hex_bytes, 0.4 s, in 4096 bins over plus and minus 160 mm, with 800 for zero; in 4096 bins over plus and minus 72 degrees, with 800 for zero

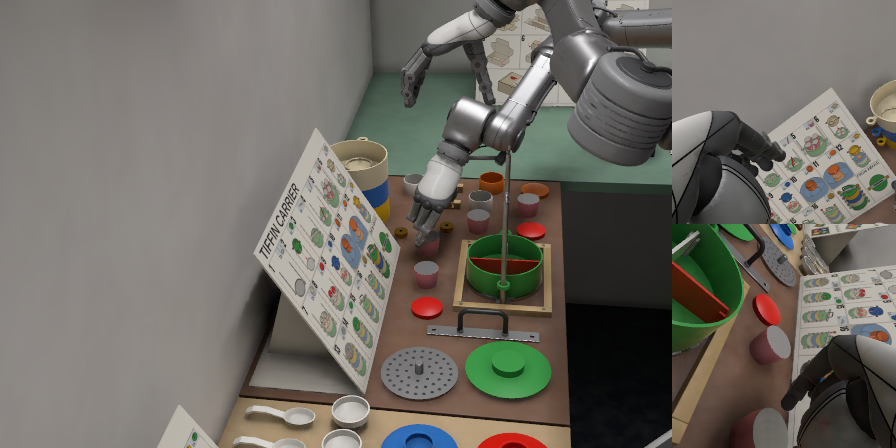R 113 905 1401, -29 95 11, -44 -3 -90, 36, tips 13 14 134, 16 85 135, 7 47 80, -11 43 71. L 143 554 1254, 0 100 0, 98 0 -20, 104, tips 9 10 133, 25 -112 135, 6 -113 135, -11 -113 131. Base. Camera 950, -4 53 85, 100 7 0

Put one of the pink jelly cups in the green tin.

81980384F8037F67FFB7380782B8018017AF801800800800800800800800800800800800800000800800800800800800800800800800800800800800800
